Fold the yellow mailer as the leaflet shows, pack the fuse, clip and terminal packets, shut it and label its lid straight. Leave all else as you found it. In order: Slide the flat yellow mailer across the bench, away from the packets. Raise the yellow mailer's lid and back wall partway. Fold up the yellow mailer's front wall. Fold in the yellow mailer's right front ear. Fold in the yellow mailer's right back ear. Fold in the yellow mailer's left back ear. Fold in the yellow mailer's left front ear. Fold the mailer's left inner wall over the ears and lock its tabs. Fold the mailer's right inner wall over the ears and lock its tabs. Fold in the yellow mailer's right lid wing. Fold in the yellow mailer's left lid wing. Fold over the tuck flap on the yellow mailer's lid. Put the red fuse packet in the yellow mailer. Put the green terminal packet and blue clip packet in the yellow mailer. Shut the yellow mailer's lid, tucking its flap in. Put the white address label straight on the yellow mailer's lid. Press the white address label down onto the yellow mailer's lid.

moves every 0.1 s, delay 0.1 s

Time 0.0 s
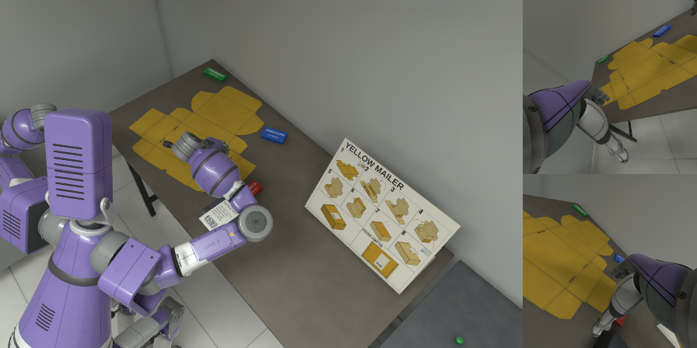C554 R463770456500600500548500587096t515488623i521606624m504606625r487607622e502745382 L366763474500600500451500413096t515512623i521394624m504394625r488393622e293759453

hold
R500498500 L500498500
R500493500e498503503 L500493500e500494500
R500486500e497503505 L500486499e500487498
R500480499e495497504 L500480499e500481498
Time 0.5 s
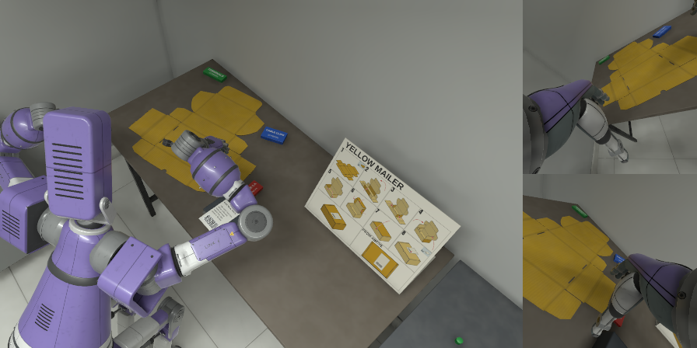C554 R463768456500600500548500587096t515488623i521606624m504606625r487607622e502745383 L366761474500600500451500413096t515512623i521394624m504394625r488393622e293758454

R500476499e495490503 L500477500e500478498
R499472500e494486504 L500472500501500500500e503477501
R500470501e494485505 L500469500e506477504
R500474500e495486503 L500473500500500500500e505479503
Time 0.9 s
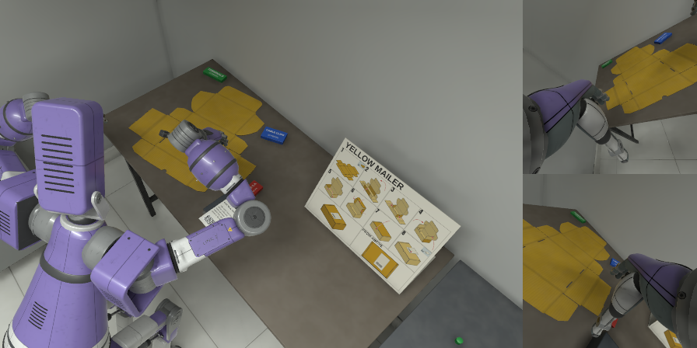C554 R463757456500600500549500587096t515488623i521606624m504606625r487607622e500742385 L366750474500600501451501413096t515512623i521394624m504394625r488393622e294749453

R500476500501500499500e496485502 L500476500e503480501
R500478500e496485501 L500479500e501480499
R500478500500500500500e496485501 L500478500e501479499
R500476500e495483502 L500476500e501478499
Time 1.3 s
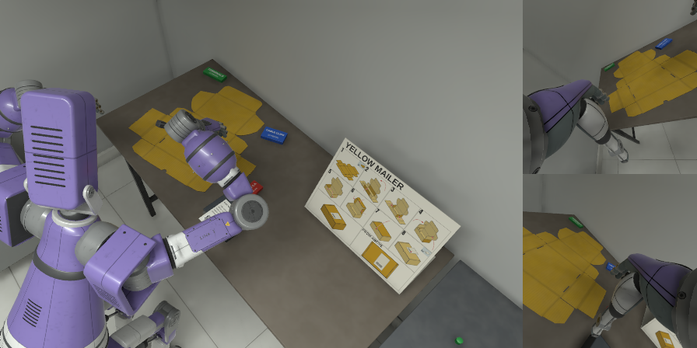C554 R463747456501600501548499587096t515488623i521606624m504606625r487607622e498735386 L366740473500600501451501413096t515512623i521394624m504394625r488393622e295740454

R500476500e495483502 L500476500e501478499
R500477500e495483501 L500477500e501478499
R500478500e495484501 L500478500e500478498
R500479500e495485501 L500478500e500478498
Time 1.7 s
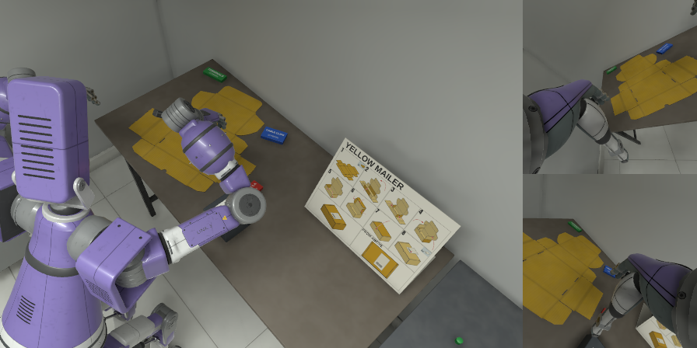C554 R463736456500600501548499587096t515488623i521606624m504606625r487607622e496728386 L366729474500600501451501413096t515512623i521394624m504394625r488393622e296731454

R500483500e494489501 L501482501e499480497
R500487501e494491500 L501487501e496482494
R500495501499500500500e495499501 Le497490495
Re497504502 L500500500499500500500
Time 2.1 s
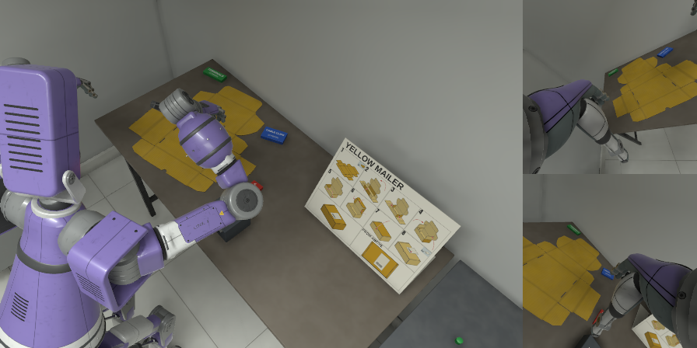C554 R463730456500600501548499587096t515488623i521606624m504606625r487607622e493723387 L366723474500600501451501413096t515512623i521394624m504394625r488393622e295722452

R500501500
L500498500500500500500
hold
hold
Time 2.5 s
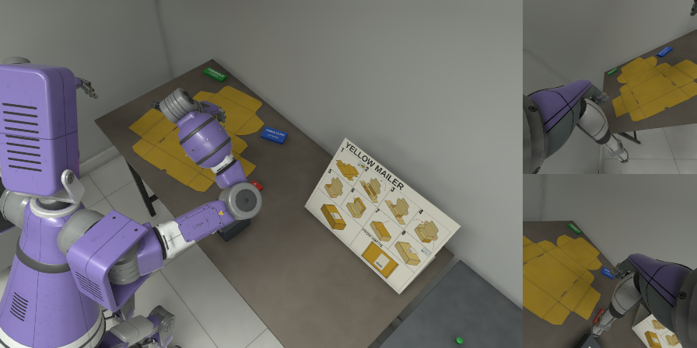C554 R463730456500600500549500587096t515488623i521606624m504606625r487607622e492724387 L366723474500600500451500413096t515512623i521394624m504394625r488393622e295722452

Lt500501500i500498500
Lt500508497i500491496m500495498r500498499
Lt499515492i500485492m500486492r500491495
Lt502520487i500480487m500484489r500485490
Lt501516488i500482486m500485488r500483488
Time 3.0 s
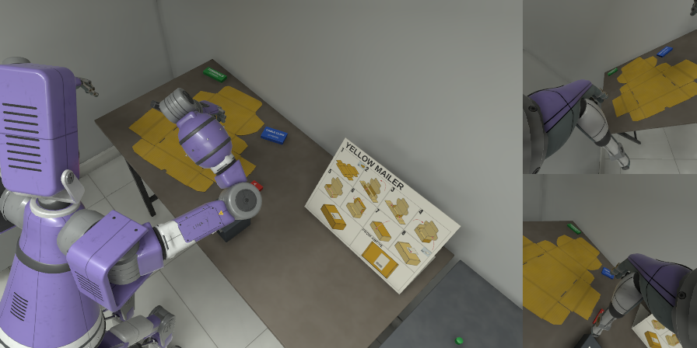C554 R463730456500600500549500587096t515488623i521606624m504606625r487607622e492724387 L366723474500600500451500413096t515523618i521386621m504385621r487388619e295722452

Lt501510490i500489489m500491492
Lm500492493r500492494
Lt499502497i500498497r500494495
Li501500501m500498500r500497498
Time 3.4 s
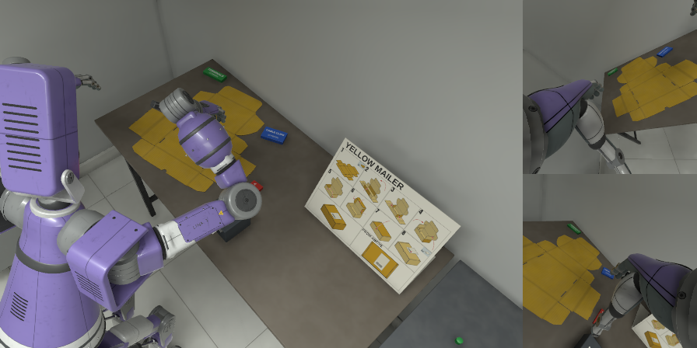C554 R463730456500600500549500587096t515488623i521606624m504606625r487607622e492724387 L366723474500600500451500413096t516536607i521371608m504372610r487373608e296722452

Lt506497506i501506506m500505507r499505506
Lt506497506i501506506m500505507r499505506
Li500506506m500506507r499507507
Lt510498502i500506505m500508506r500510507
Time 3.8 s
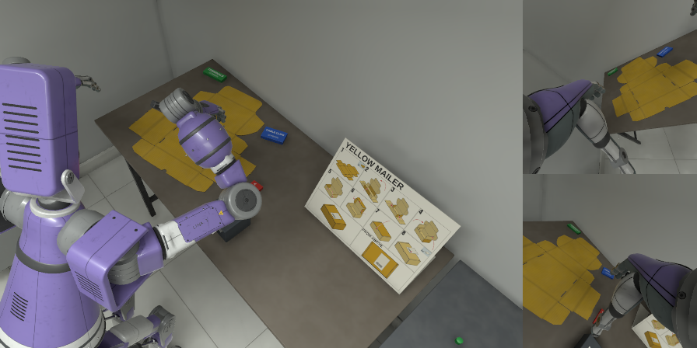C554 R463730456500600500549500587096t515488623i521606624m504606625r487607622e492724387 L366723474500600500451500413096t521533612i522376613m504375615r487375611e296722452

Lt513499500i500506505m500510506r501511507
Lt513500500i500507505m500511506r501512506
Lt513500498i500507504m500511505r501510505
Lt513501497i499507504m500509504
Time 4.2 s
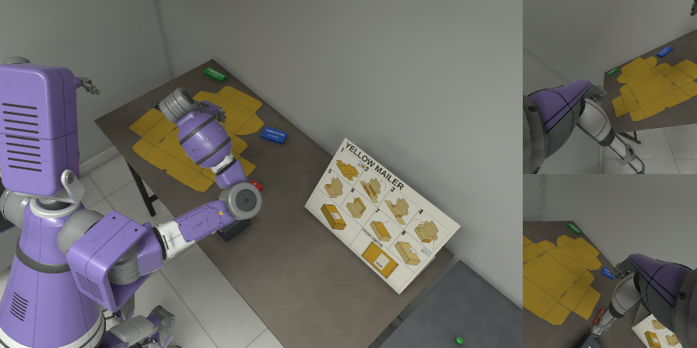C554 R463730456500600500549500587096t515488623i521606624m504606625r487607622e492724387 L366723474500600500451500413096t535529614i522383619m504386622r487388619e295722452

Lt516503493i499507503
Lt514501495i499507504
Lt515500494i500506503r500501500
Lt512500495
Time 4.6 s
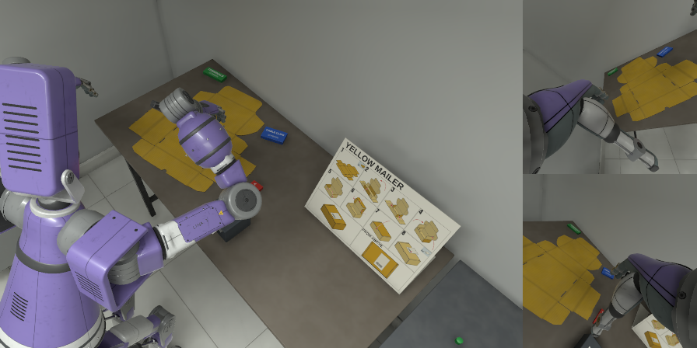C554 R463730456500600500549500587096t515488623i521606624m504606625r487607622e492724387 L366723474500600500451500413096t553532608i521391623m504393625r488393622e295722452

Lt514499494
Rt500499499i500502499 Lt514498493
Rt500492497i500509496m500505498r500502499 Lt516498491
Rt498485492i500513492m500514492r500510495 Lt516498489
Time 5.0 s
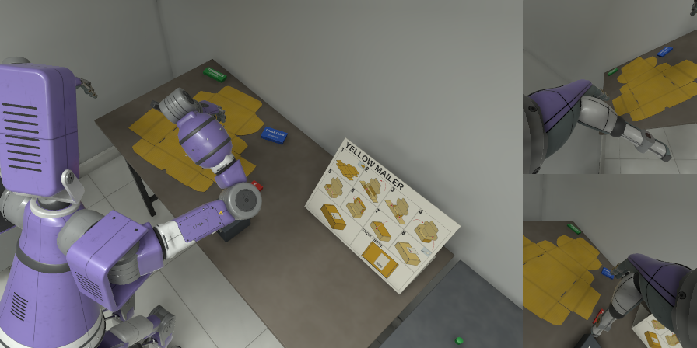C554 R463730456500600500549500587096t515488623i521606624m504606625r487607622e492724387 L366723474500600500451500413096t570529601i521394624m504393625r488393622e296722452

Rt499480487i500521486m500516488r500514491 Lt513498490
Rt500483487i500518486m500515488r500520485 Lt514497487
Rt500490491i500512489m500512490 Lt513497488
Rt501496495m500508494r500510491
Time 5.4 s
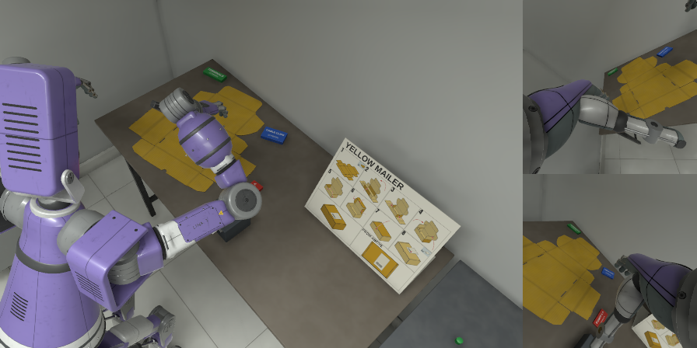C554 R463730456500600500549500587096t514466610i521627610m504624613r487624610e492724387 L366723474500600500451500413096t589525588i521394624m504393625r488393622e296722452

Lt508497492
Lt511495487
Rr500501500 Lt511495486 B500501500
Lt509495488 B500503499
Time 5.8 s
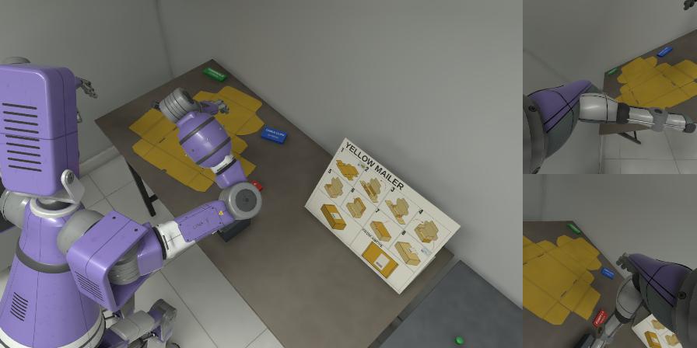C554 R463730456500600500549500587096t515464607i521629607m504630609r487630604e492724387 L366723474500600500451500413096t602520575i521394624m504393625r488393622e296722452

Lt509494486 B500506497
Lt509493485 B500509495
Lt507494485 B500513494
Lt506494483 B500516493
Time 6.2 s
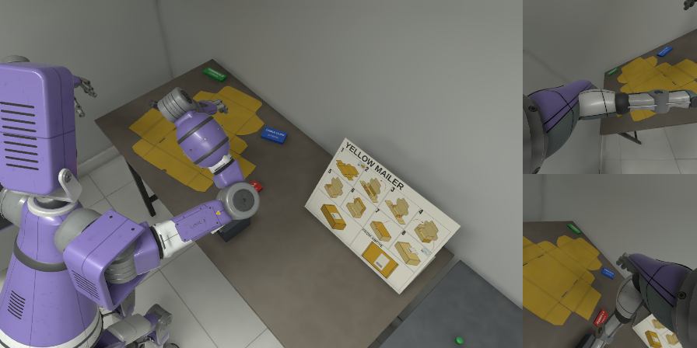C554 R462730456500600500549500587096t515464607i521629607m504630608r487631604e491724387 L365723475500600500450500413096t614509559i521394624m504393625r488393622e294722454

Lt505496483 B500518492
B500521490
Lt503495488 B500524489
Lt502497489 B500527488
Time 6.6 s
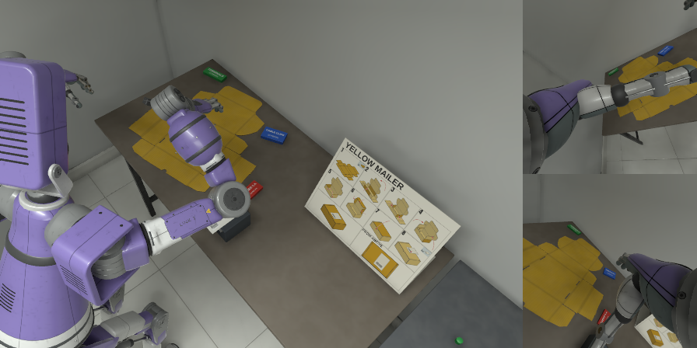C554 R458730458500600500552500586096t515464607i521629607m504630608r487631604e485724388 L361723479500600500448500414093t621501542i521394624m504393625r488393622e290722460

B500529487
B500531485
B501532485
B501534484
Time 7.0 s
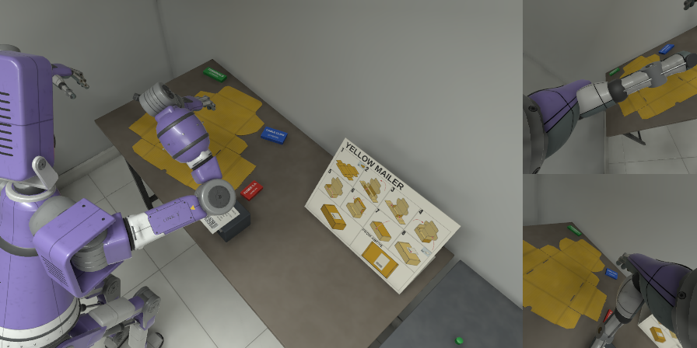C554 R451730461500600500555500583096t515464607i521629607m504630608r487631604e476724390 L355723486500600500445500417087t623496534i521394624m504393625r488393622e284722469

B500536483
B500538482
L499500500 B500539482
B501539482
